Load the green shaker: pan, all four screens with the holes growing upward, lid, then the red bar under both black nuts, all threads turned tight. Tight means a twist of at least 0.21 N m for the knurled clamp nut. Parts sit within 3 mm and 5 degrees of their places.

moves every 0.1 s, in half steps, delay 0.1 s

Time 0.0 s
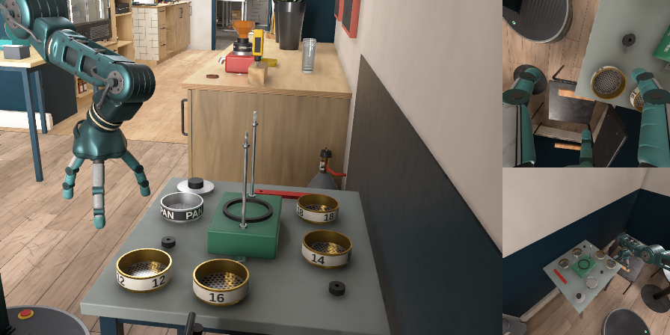C521 R430601459500600500594500466148t500416653i573542653m427542653e396519487

hold
R506502504499492498500t500505500i496498500m504498500
R515508511499478496500
R521512526499464496500t500504500i496498500m504498500
R522512541500452500500t500504501i493496502m507496502
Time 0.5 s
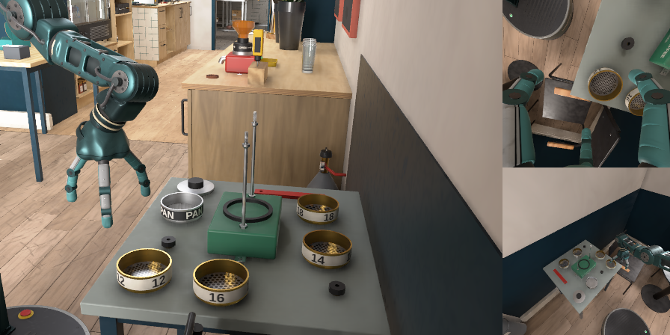C521 R432602461502600500597498476142t500421653i569540653m431540653e396520488

R523512549499442503500t500516503i478487504m522487504
R523512555501436502500t500502501i496497501m504497501
R522512558501432502500t500510501i487492501m514492501
R521512556501430502500t500491498i512507497m488507497
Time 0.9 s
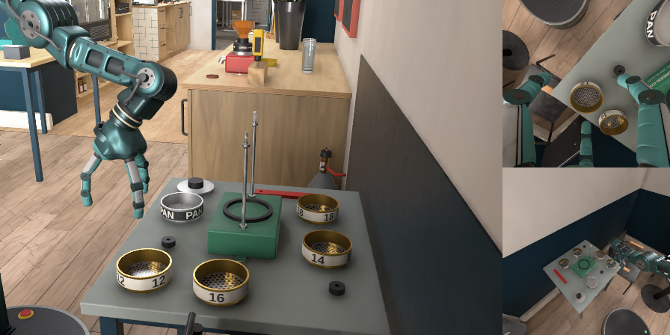C521 R437605471501600501598499519118t500429655i557533656m443533656e397525498

R521512556501430504500m488507497
R521512556501430502500
R521512556503428501500i505503498
R520512557503428501500
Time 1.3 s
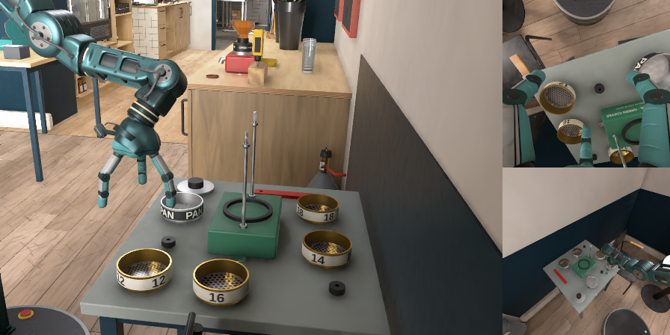C521 R442607483498600501576501565138t500422653i566538653m433539653e395531509

R520510557502428499500
R519512555504428499500
R521512554504428499500
R521512556502426499500
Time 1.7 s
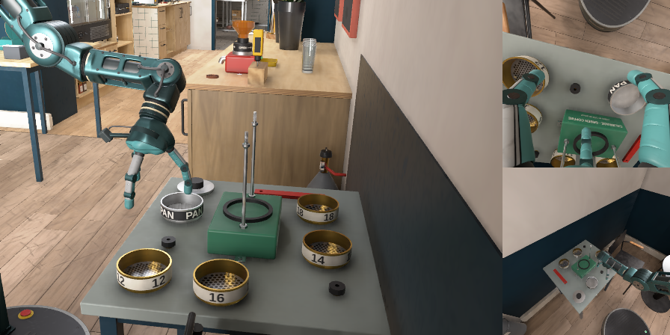C521 R445609493497600502539499592140t500421653i567539652m432539653e390537518

R521512556502426499500
R521512554502426499500
R523514555502428499500
R523514555501428497500
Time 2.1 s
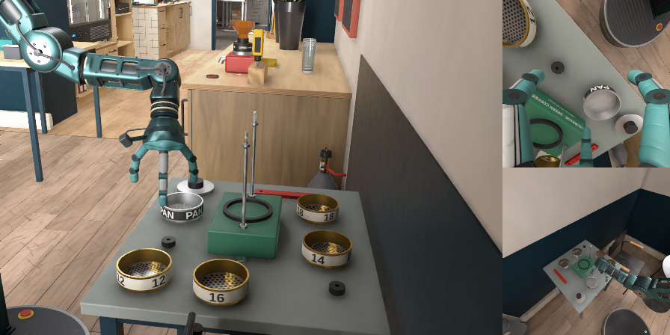C521 R450612507496600501478498598140t500421653i568539652m432539653e385541524

R524516557502430495500
R522518558500432496500
R521520554500438496500
R515524550500444496500
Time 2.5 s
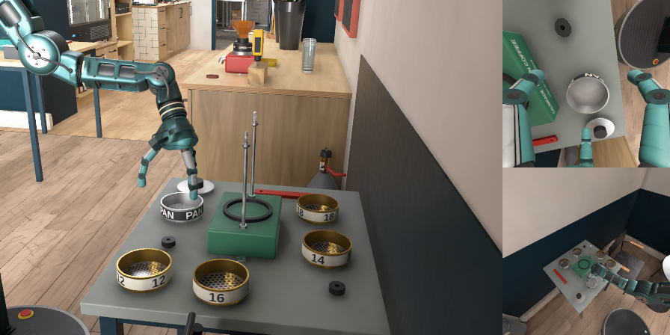C521 R456616519498600500434499575140t500421653i568539652m432539653e381544528

R509528540500454496500
R503530529501466497500
R498522518502480499500
hold
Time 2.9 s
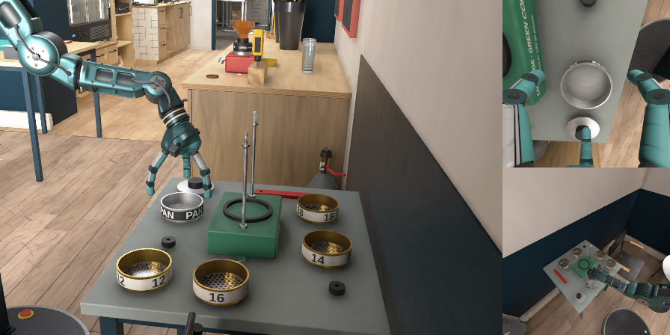C521 R457622526499600500414500551140t500421653i568539652m432539653e379545529

hold
hold
R499508498500500500500t500504500i497498500m502499500
R499516498t500505500i496497500m504498500
R500524496i496497500m504498500
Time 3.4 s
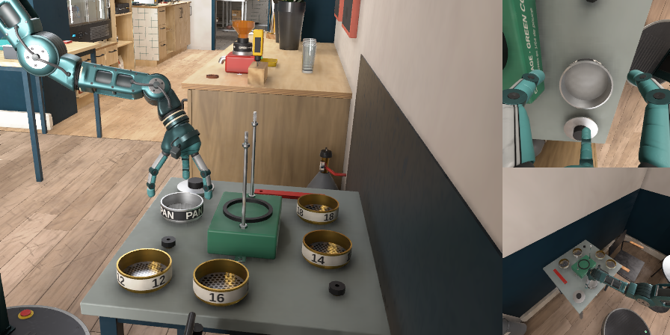C521 R457623527500600500413500550138t500422653i567538652m433539653e379545529

R500528496499500498500t500503500i496498500m504498500
R501532497i496498500m504498500
R500532500t500502500i496498500m504498500
R501526502t500502500i496497500m504498500
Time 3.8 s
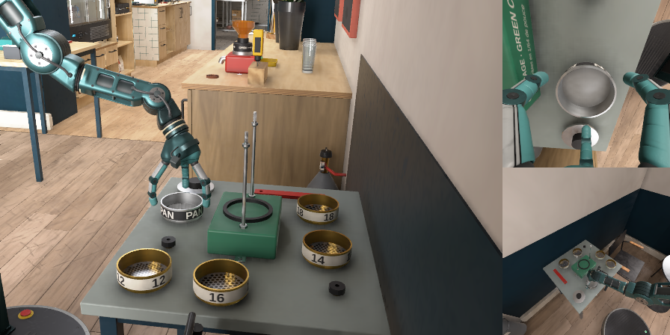C521 R457629526500600500413500550126t500428653i561535652m438536653e382543529

R501520502t500503499i496497500m504498500
R500510500t500503499i496497500m504498500
Rt500503500i495497500m504498500
Rt500504500i495497500m504498500
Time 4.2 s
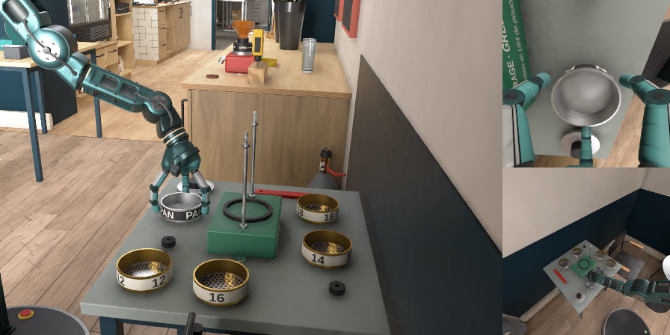C521 R457633526500600500413500550117t500431652i556532652m443533653e385541530

Rt500504500i495497500m504498500
Rt500504500i495497500m504498500
Rt500504500i495497500m504498500
Rt500504500i501500500m504498500
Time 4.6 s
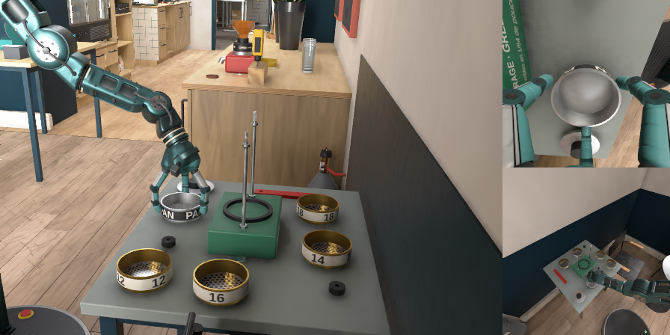C521 R457633526500600500413500550106t500436652i551529652m447531653e385541530

Rt500504500m499500500
Rt500504500
Rt500501500m499500500
Rt500505500i491495500m509495500
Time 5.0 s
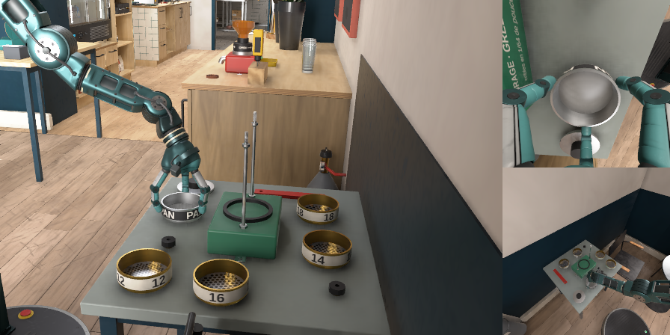C521 R457633526500600500413500550103t500440652i551530652m447530653e385541530

Rt500512500i482490499m518489499
Rt500518499i476486497m524486497
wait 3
R499484498
R495466498500502500500
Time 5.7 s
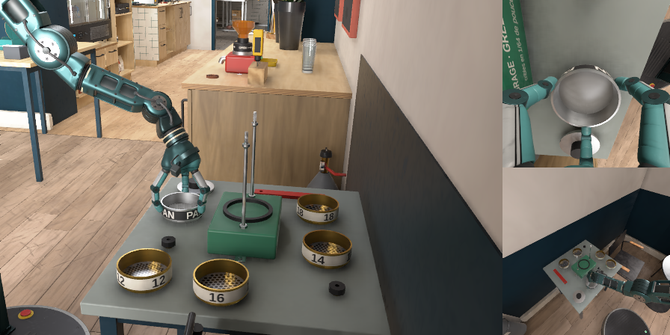C521 R457633526500600500413500550099t500442653i549528652m449529652e385541530

R476448494500508500500
R453440488500512500500
R426442481500518500500
R409448475500524500500
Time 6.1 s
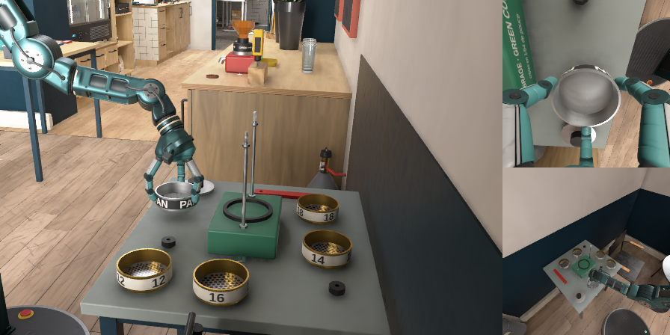C521 R452624525500600500416501554098t500442653i549528652m449529652e373548529

R399454472501528502500
R397458471501530502500
R397460471500530500500
R397462471500530500500
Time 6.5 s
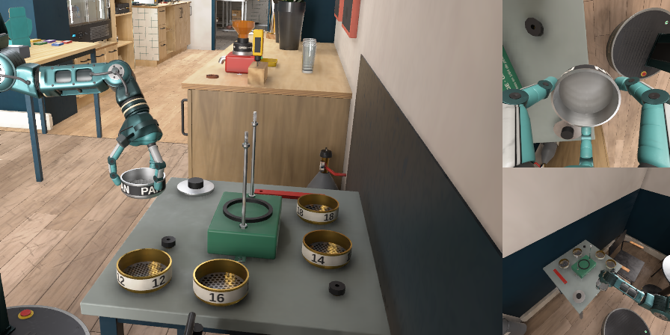C521 R432613519500600500427500569098t500442653i549528652m449529652e353554527

R397462471501530502500
R397462471501530502500
R399464472499528503500
R406466474498526501500
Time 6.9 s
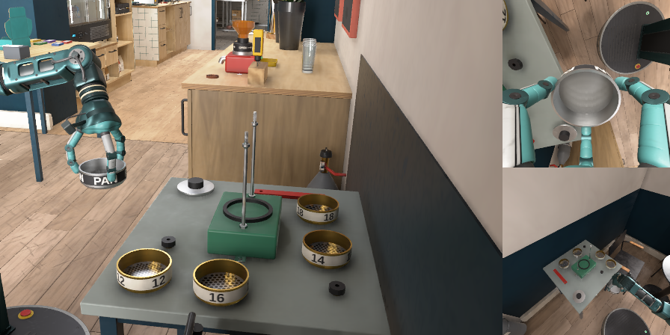C521 R410605514500600501444500583098t500442653i549528652m449529652e334556525

R426474479498520501500
R447482486501514502500
R474492493501508502500
R492498497
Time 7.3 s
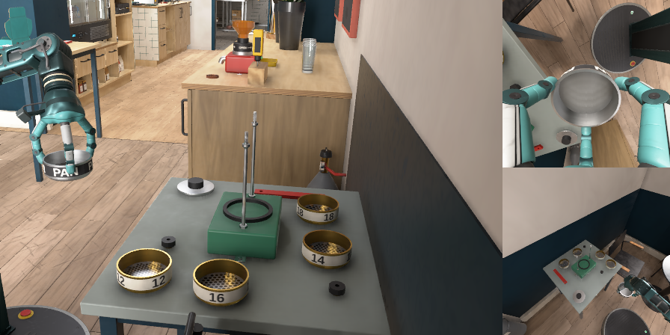C521 R394600509501600500456500590098t500442653i549528652m449529652e321554526

hold
hold
hold
R500498500 B505500502
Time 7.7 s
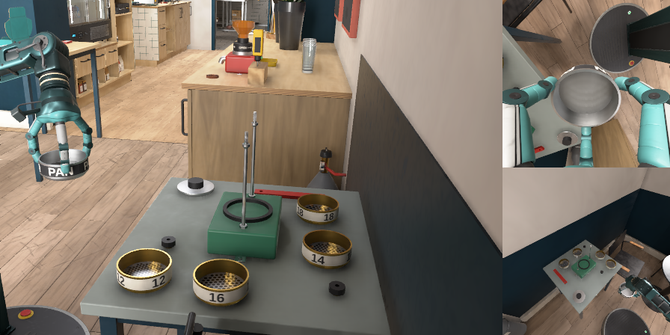C521 R392600509500600501458499591098t500442653i549528652m449529652e320554526

B515500507
B527500514
B537501519
B547501524
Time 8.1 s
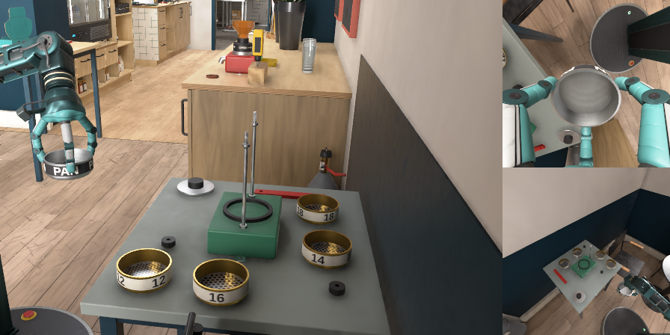C521 R395599509500600500457500590098t500442653i549528652m449529652e326554524

B555501527
B562502530
B566502533
B568502533
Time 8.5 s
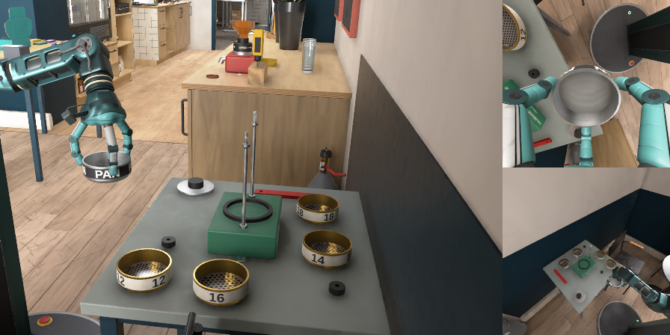C521 R421599508500600500449500586098t500442653i549528652m449529652e347554518

R503500501 B567502532
B566502532
B562502530
B556502527
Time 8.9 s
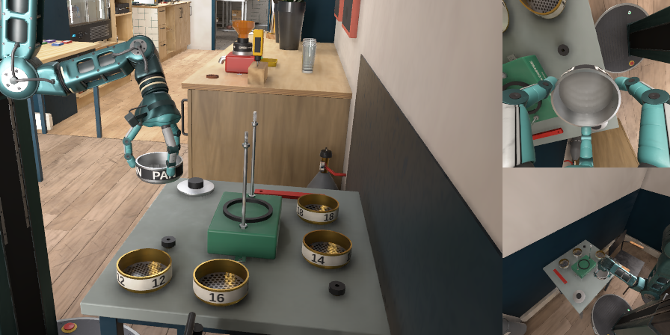C521 R450600509500600500441499581098t500442653i549528652m449529652e376554512

B548501523
B539501518
B528501514
B517500508
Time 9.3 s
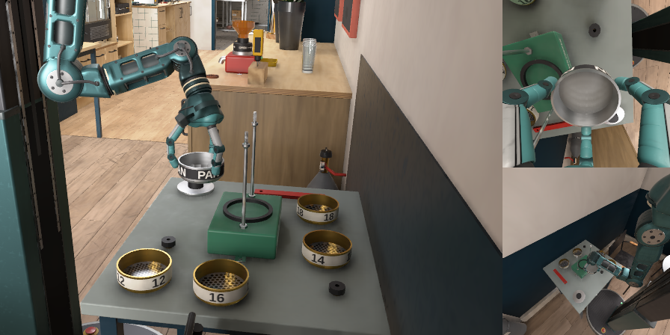C521 R472600513499600500436499576098t500442653i549528652m449529652e397554510

hold
Ri478486497m522486498
Ri478486497m522486498
Ri478486497m522486498
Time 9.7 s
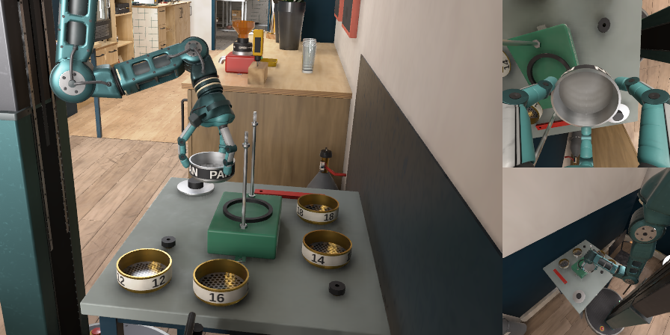C521 R476600513499600500435499576098t500442653i549528652m449529652e402554510

Ri478486497m522486498
Ri478486497m522486498
Ri478486497m522486498
Ri478486497m522486498
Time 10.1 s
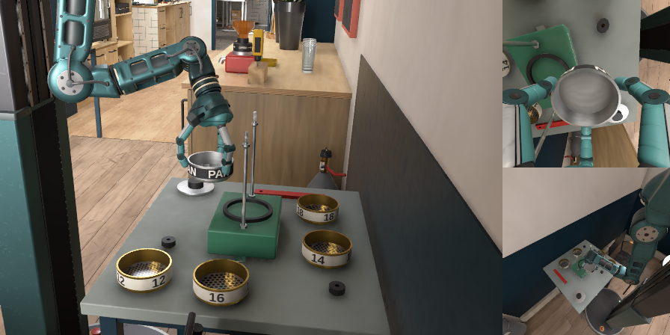C521 R476600513500600500435500576098t500442653i549528652m449529653e402554510

Ri478486497m522486498
Ri478486497m522486498
Ri478486497m522486498
R502486499i478485497m522486497
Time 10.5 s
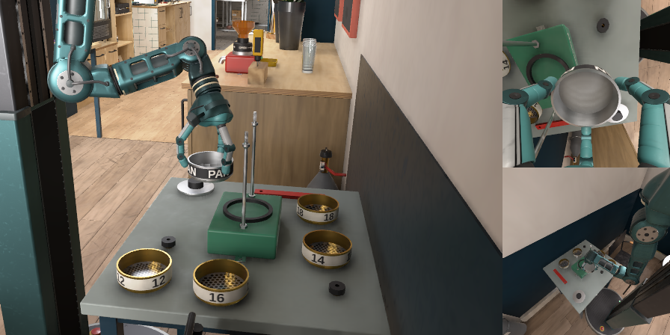C521 R476599513500600500434500576098t500442653i549528652m449529653e402554510

R502466499i478485497m522485497
R507438495500498500500i478485497m522485498
R515416488500494500500i478485497m522485498
R529404480500490500500i478485497m522485497
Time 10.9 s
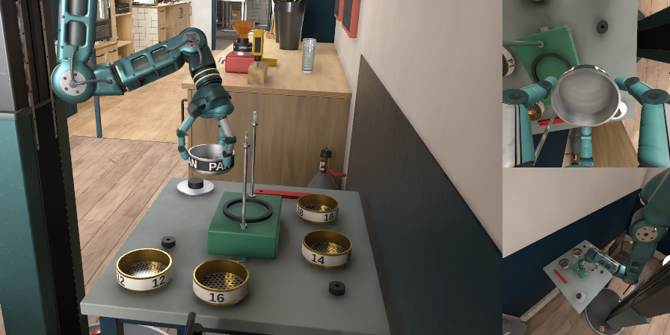C521 R476593513500600500434500575098t500442653i549528652m449529653e404555510

R543406473500488500500i478485497m522485497
R558412467500490500500i478485497m522485497
R569422467498494501500i478485497m522485497
R571464477498512501500i478485497m522485497
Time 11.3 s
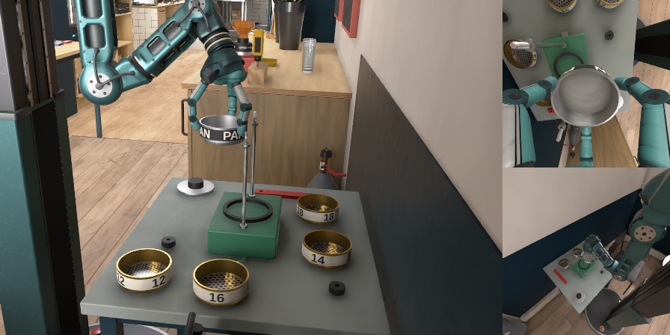C521 R485573508500600501429500570098t500442653i549528652m449529653e420556514

R567516490500536500500i478485497m522485497
R544564498500542500500i478485497m522485497
R520592501499532498500i478485497m522485497
R501604502499520498500i478485497m522485497
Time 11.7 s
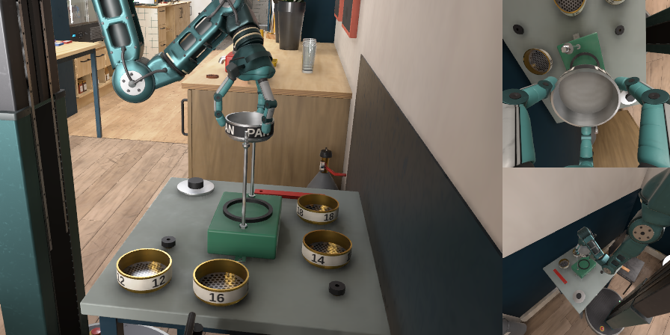C521 R498574505499600501443499582098t500442653i549528652m449529653e434554515

R496602500499510498500i478485497m522485497
R497584499500504500500i478485497m522485497
R500560500500502500500i478485497m522485497
R501532502i478485497m522485497
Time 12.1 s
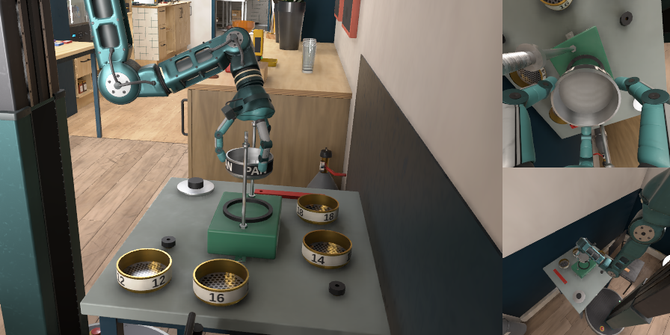C521 R498595504499600500451500587098t500442653i549528652m449529653e427555515

Ri478485497m522485497
Ri478485497m522485497
Ri478485497m522485497
Ri478485497m522485497
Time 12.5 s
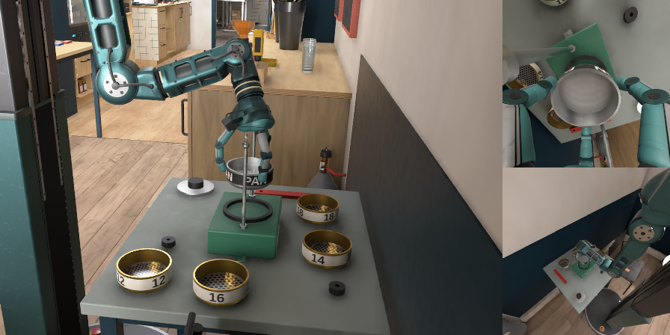C521 R498599505500600500452500588098t500442653i549528652m449529653e426556515

R499506498i478485497m522485497e498506501
R500520500i479485497m522485497e500520500
R500536500i479485497m522485497e500536500
R500546500i479485497m522485497e498544501
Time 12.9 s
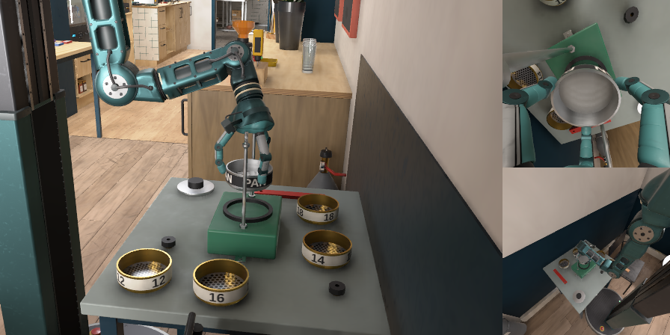C521 R498600505500600500452500588098t500442653i549528652m449529653e425557515

R500550500i479485497m522485497e498544501
R500546500i479485497m522485497e498542501
R500536500i479485497m522485497e500542500
R500518500i479485497m522485497e503534501
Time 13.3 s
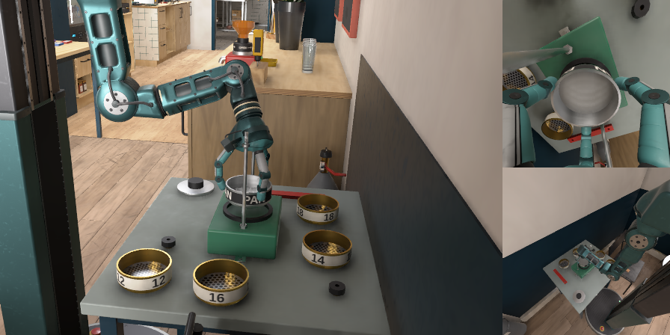C521 R498611505500600500452500588098t500442653i549528652m449529653e425566515

Ri479485497m522485497
Ri479485497m522485497
Ri479485497m522485497
Ri479485497m522485497
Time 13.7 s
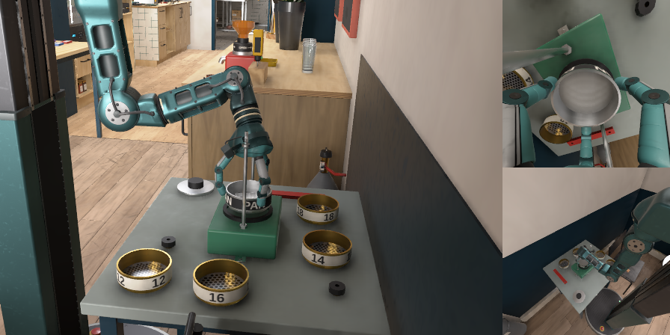C521 R498614505500600500452500587098t500442653i549528652m449529653e426571515

Ri479485497m522485497
R500504500i479484497m522485497
R499508498i479484497m522485497
R499510498i479484497m522485497
R499510498i479484497m522485497
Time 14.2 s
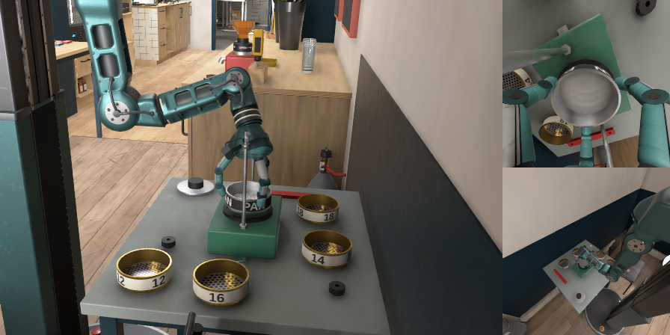C521 R498615505500600500452500587098t500442653i549528652m449529653e425571515

R500510500i479484497m522485497
R500510500i479484497m522485497
R500508500i479484497m522485497
R500508500i479484497m522485497
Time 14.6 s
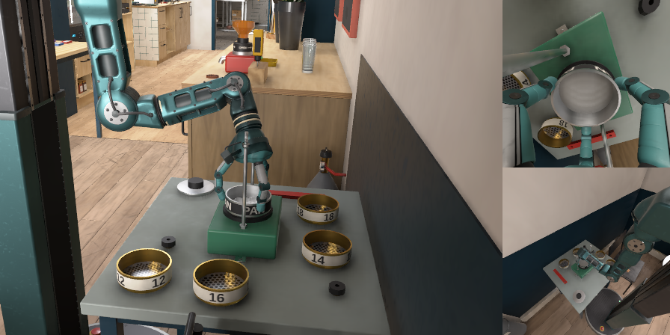C521 R498617504500600500452500588098t500442653i549528652m449529653e425571515

R500506500i479484497m522485497
Ri479484497m522485497
Ri479484497m522485497
Ri479484497m522484497
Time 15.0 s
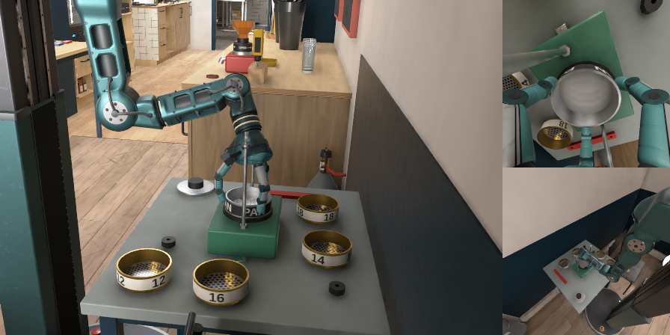C521 R498618504500600500452500587098t500442653i549528652m449529653e425571515

Rt500515499i481486497m520486498
Rt500507500i491493500m509494500
R498502501t500499500i500500501m500500501
Rt500499500i501500500m499500500
Rt500498500i501501500m499501500
Rt500498500i501501500m499501500
R500500500t500496500i503502500m497502500
R500488500t500491500i508505500m492505500
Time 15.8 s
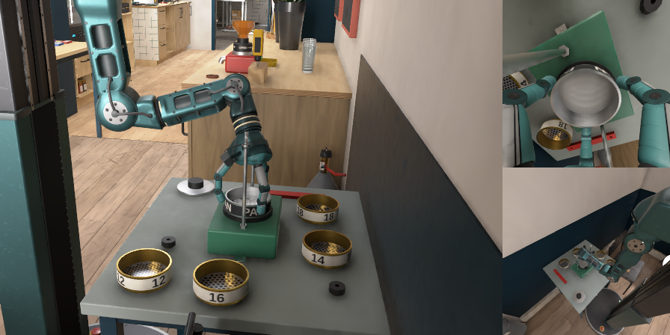C521 R498618504500600500452500588104t500439653i552530653m447531653e425571515

R500470500t500488500i512507500m489507500
R502448499m492504500
R501428497
R500410494
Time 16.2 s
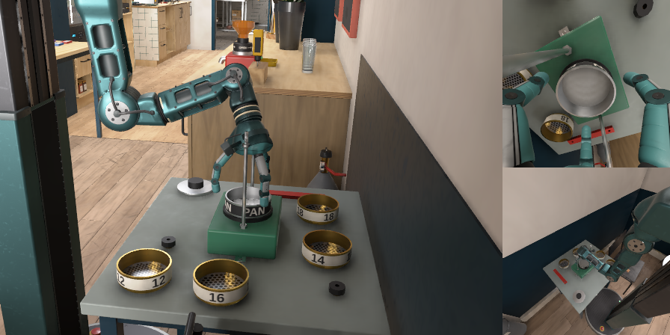C521 R498610504500600500452500587129t500427653i563536653m437537653e426570515

R499400487500498500500
R496400472
R491408454
R471434436501502502500
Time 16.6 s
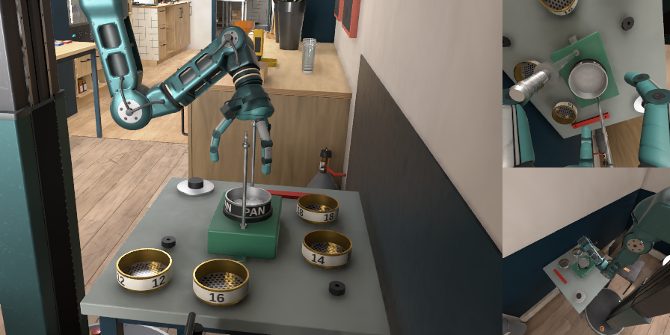C521 R497590500501600500451500587130t500427653i564537653m437537653e433570515

R447464424501508502500
R428494423498514501500
R419512428498520501500
R415524434498526501500
